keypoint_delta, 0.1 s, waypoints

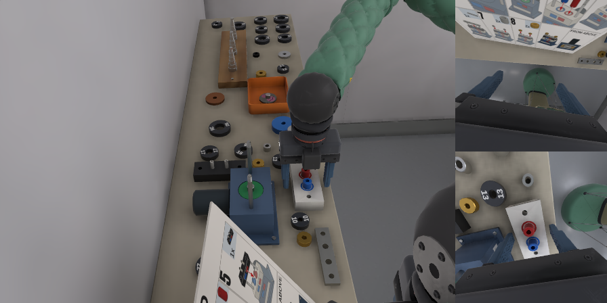R 118 605 557, 1 100 0, 100 -1 -2, 73. L 134 400 117, 0 100 0, 17 0 99, 110. Camera 633, -5 67 74, 100 8 0

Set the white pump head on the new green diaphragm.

R500509500500501501500501501 L500500500500500499500500499
